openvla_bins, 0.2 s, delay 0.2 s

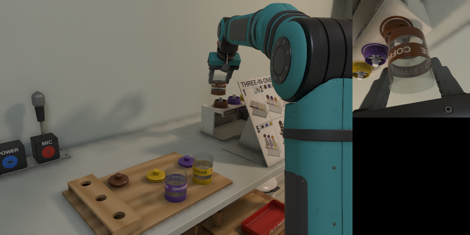R 168 -147 1086, -8 63 77, -99 1 -11, 57. Camera 1249, 2 -95 -31

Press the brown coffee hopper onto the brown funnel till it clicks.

134 129 139 128 128 128 109
